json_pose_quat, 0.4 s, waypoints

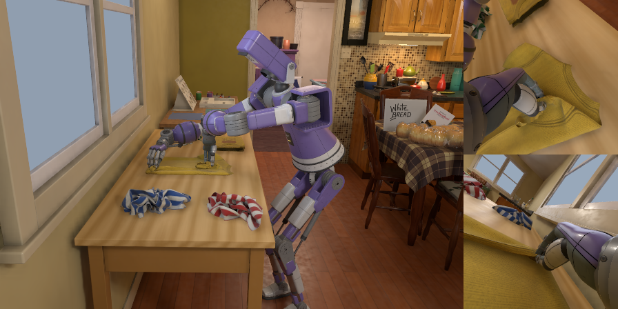R 653 -200 826, 32 50 -80, 44 67 60, 0, tips 16 44 121, 21 57 125, 4 55 123, -12 54 121. L 384 -143 829, 11 40 -91, 24 88 41, 0, tips 16 -42 122, 21 -57 124, 4 -57 124, -12 -54 121. Base. Camera 957 1562 1450, -35 -89 -30, -93 36 2
{"right": {"position": [0.653, -0.200, 0.826], "rotation": [0.088, 0.271, 0.910, 0.301], "gripper": 0.000, "thumb": [0.016, 0.044, 0.121], "index": [0.021, 0.057, 0.125], "middle": [0.004, 0.055, 0.123], "ring": [-0.012, 0.054, 0.121]}, "left": {"position": [0.384, -0.143, 0.829], "rotation": [0.026, 0.130, 0.969, 0.208], "gripper": 0.000, "thumb": [0.016, -0.042, 0.122], "index": [0.021, -0.057, 0.124], "middle": [0.004, -0.057, 0.124], "ring": [-0.012, -0.054, 0.121]}, "base": [0.000, 0.000, 0.000]}

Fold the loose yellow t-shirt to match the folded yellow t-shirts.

{"right": {"position": [0.651, -0.206, 0.827], "rotation": [0.081, 0.273, 0.920, 0.268], "gripper": 0.013, "thumb": [0.015, 0.033, 0.125], "index": [0.021, 0.061, 0.126], "middle": [0.004, 0.060, 0.125], "ring": [-0.012, 0.062, 0.121]}, "left": {"position": [0.382, -0.149, 0.829], "rotation": [0.022, 0.131, 0.974, 0.183], "gripper": 0.016, "thumb": [0.015, -0.031, 0.124], "index": [0.021, -0.062, 0.125], "middle": [0.004, -0.063, 0.125], "ring": [-0.012, -0.063, 0.121]}}
